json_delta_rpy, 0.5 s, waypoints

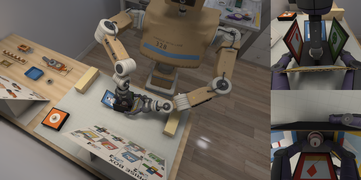R 465 -175 47, 0 0 -100, -1 100 0, 43, tips 0 -30 146, 0 30 146. L 466 -137 58, 2 -91 -42, -100 -3 0, 102, tips 0 60 147, 0 -58 148. Base. Camera 835 12 831, -52 -16 -84, -33 94 2

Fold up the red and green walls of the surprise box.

{"right": {"position": {"x": 0.1, "y": -0.9, "z": 36.2}, "grip": 0.32, "thumb": {"thumb_x": 0.0, "thumb_y": -0.3, "thumb_z": 0.1}, "index": {"index_x": 0.0, "index_y": -1.2, "index_z": 0.1}}, "left": {"position": {"x": 0.0, "y": 0.6, "z": -1.4}, "grip": 0.71, "thumb": {"thumb_x": 0.0, "thumb_y": -5.5, "thumb_z": 0.0}, "index": {"index_x": 0.0, "index_y": 7.4, "index_z": -0.2}}}
